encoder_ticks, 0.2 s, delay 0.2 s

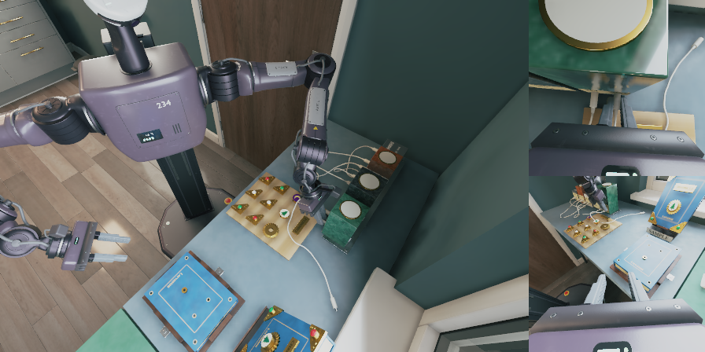R joints 83 99 -92 131 -38 30 -122, 383 -191 166, 22 79 -58, 96 -27 0, 40. L joints 97 79 -112 115 -62 -29 -32, 480 393 48, 41 21 -89, 45 -89 0, 12. Torso joints 676. Base. Camera 769 46 835, -54 25 -80, 41 91 0
2993,3169,1003,3541,1611,2387,665,40,3149,2942,777,3359,1347,1713,1687,12,676,0,0,2048

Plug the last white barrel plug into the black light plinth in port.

2994,3169,1003,3541,1611,2387,665,40,3150,2945,778,3362,1344,1715,1687,27,676,0,0,2048
